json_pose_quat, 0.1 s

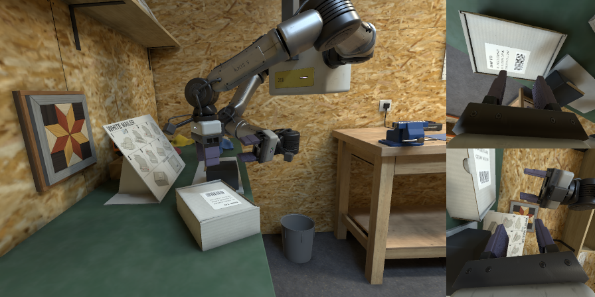R 463 135 167, 99 -15 0, 5 35 93, 50. L 609 166 173, 0 0 -100, -15 -99 0, 49. Base. Camera 910 721 343, -52 -82 -22, -84 55 -6
{"right": {"position": [0.463, 0.135, 0.167], "rotation": [0.612, 0.442, 0.551, 0.357], "gripper": 0.050}, "left": {"position": [0.609, 0.166, 0.173], "rotation": [0.000, 0.997, -0.073, -0.001], "gripper": 0.049}, "base": [0.000, 0.000, 0.000]}

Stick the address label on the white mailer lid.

{"done": true}
